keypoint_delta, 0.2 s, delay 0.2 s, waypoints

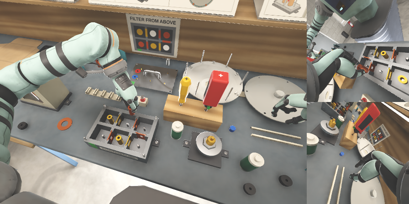R 358 395 225, 0 100 0, -72 0 69, 12, tips 12 22 105, 13 57 106, 6 36 62. L -87 387 268, -1 100 1, -68 -1 73, 5, tips 13 -29 104, 13 -53 105, 6 -38 53. Base. Head 17 46. Camera 1349, -3 80 59, 100 4 0

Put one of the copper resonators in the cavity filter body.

R501500499502501498494500504t500500500i500500500m500500500 L519510486507500496496499499t500491497i501510497m500500500 B500501500 E501500
